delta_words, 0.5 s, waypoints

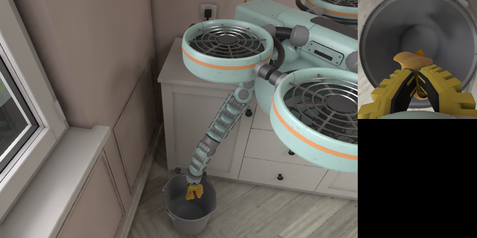R 43 1134 700, -16 99 0, -4 0 100, 3. Camera 1493, -1 69 72, 100 2 0

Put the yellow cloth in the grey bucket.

R left 1 down 47 tipaway 0 open 2
